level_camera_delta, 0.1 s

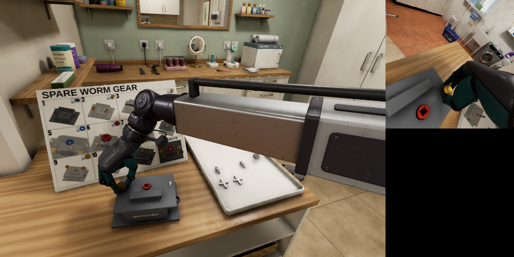R -178 390 367, 1 100 0, -84 1 -54, 17, tips 15 30 121, 24 62 123, 6 62 123, -8 30 72, -16 31 62. Base. Camera 1297, 2 50 87, 100 -4 0

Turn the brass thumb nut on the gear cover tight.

R500500500501553501485t503520493i498488497m500489495r500499496l500499497 B500500500
